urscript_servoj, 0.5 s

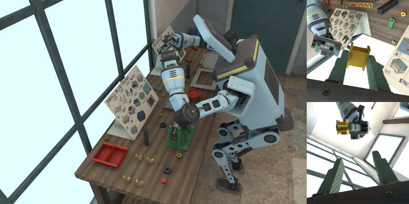R joints 121 29 -73 80 2 58 140, 529 10 373, -33 91 24, -65 -40 64, 50. L joints 136 61 -61 111 122 -70 40, 469 176 365, 30 -76 -57, 45 64 -62, 32. Torso joints 315. Base. Camera 21 1373 1083, 34 -71 -62, -92 -38 -7
servoj([2.1068, 0.5106, -1.2755, 1.4014, 0.0403, 1.0069, 2.4513]) # right
rq_move(140) # right
servoj([2.3682, 1.0708, -1.0638, 1.9399, 2.1307, -1.2154, 0.7046]) # left
rq_move(182) # left
set_torso([0.315])
set_base([0.000, 0.000, 0.0000])

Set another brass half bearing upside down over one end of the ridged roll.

servoj([2.2910, 0.8547, -1.3735, 1.5953, -0.3379, 1.2980, 2.3687]) # right
servoj([2.4346, 1.2138, -1.1524, 2.1213, 2.1089, -1.7214, 0.9500]) # left
rq_move(210) # left
set_base([0.000, 0.000, -0.0002])
